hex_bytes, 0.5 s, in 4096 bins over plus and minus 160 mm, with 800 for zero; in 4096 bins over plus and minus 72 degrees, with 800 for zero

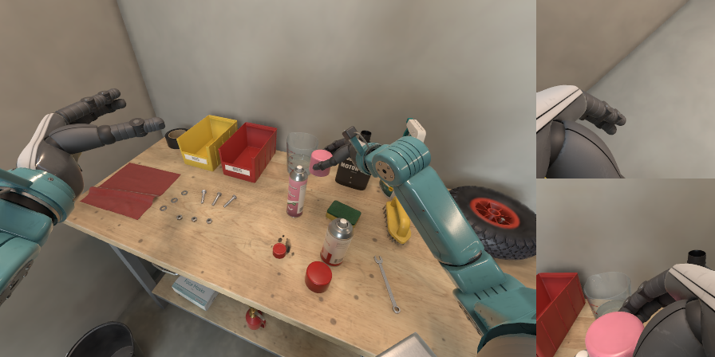R 142 356 488, -66 66 36, 48 0 88, 49, tips 15 12 124, 21 76 125, 4 77 125. L -187 136 300, 65 -7 75, 76 3 -65, 96, tips 15 12 123, 21 -106 124, 4 -106 125. Camera 601, 0 66 76, 100 0 0

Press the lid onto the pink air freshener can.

811835812800800800A3E800800800800800800800800800800800800800800800000800800800800800800800800800
